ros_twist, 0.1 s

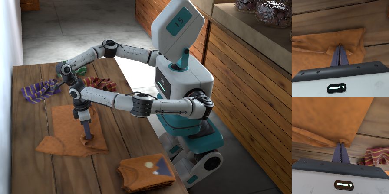R 487 -204 828, -47 1 -88, 0 -100 -1, 3. L 538 71 831, -13 1 -99, 0 100 0, 4. Base. Camera 729 1347 1864, -29 -79 -53, -95 31 6

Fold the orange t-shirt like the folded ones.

right_twist: {linear: {x: 0.001, y: 0.001, z: 0.021}, angular: {x: 0.00, y: 0.00, z: 0.00}}
right_gripper: {position: 0.000}
left_twist: {linear: {x: -0.011, y: -0.003, z: 0.051}, angular: {x: 0.00, y: 0.00, z: 0.00}}
left_gripper: {position: 0.000}
cmd_vel: {linear: {x: 0.000, y: 0.000}, angular: {z: 0.00}}
